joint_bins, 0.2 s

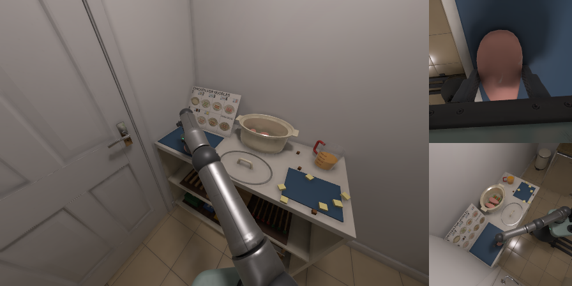R joints -25 67 -25 32 22 87 140, 718 222 33, -4 -4 -100, 79 -61 0, 64. Torso joints 440. Base. Head -5 38. Camera 18 142 614, 78 -7 -62, -9 -100 0

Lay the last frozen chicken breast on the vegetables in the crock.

129 125 128 125 127 133 126 134 128 128 128 128 128 128
